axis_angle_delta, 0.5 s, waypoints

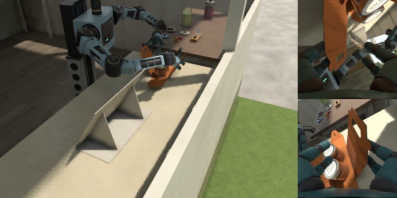R 572 -15 139, 8 90 -44, 84 -30 -46, 65, tips 18 -40 124, 19 41 123, -19 45 125, -19 -40 123. L 389 97 139, -7 -90 -43, 84 -29 46, 68, tips 19 39 124, 19 -45 125, -19 -41 123, -19 40 123. Base. Camera 780 -1515 905, -20 79 -58, 97 25 1

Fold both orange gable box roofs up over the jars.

right position: -7.3 -1.8 3.3; rotation: 0.08 -0.33 0.94 32.5; gripper: 7.0; thumb: 0.0 -0.3 0.5; index: 0.0 0.2 0.6; middle: 0.0 -0.3 0.4; ring: 0.0 -0.3 0.6
left position: 7.2 1.8 3.2; rotation: -0.07 0.33 0.94 31.9; gripper: 6.8; thumb: 0.0 0.3 0.6; index: 0.0 0.3 0.4; middle: 0.0 -0.2 0.7; ring: 0.0 0.3 0.6
base: 0.0 0.0 0.0
